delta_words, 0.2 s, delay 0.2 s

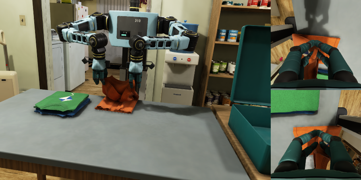R -167 294 1027, 2 99 16, 14 -16 98, 0, tips 19 -2 131, 19 7 132, -19 16 131, -19 0 130. L 18 291 1002, 2 99 16, -14 16 -98, 0, tips 19 1 131, 19 -7 132, -19 -8 133, -19 8 132. Base. Camera 413, 2 30 95, 100 -6 0

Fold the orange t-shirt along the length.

R left 4 down 47 near 33 tipaway 4 tipright 1t500528479i500457462m500457469r500538464 L left 4 down 46 near 33 tipaway 4 open 1t500471478i500543462m500545462r500457464 B500500500
